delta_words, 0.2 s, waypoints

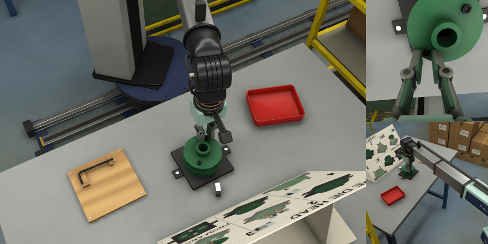R 63 870 557, 0 100 0, -92 0 -40, 14. Base. Camera 944, 1 83 56, 100 -1 0

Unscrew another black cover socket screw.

R right 5 cw 41 B500500500
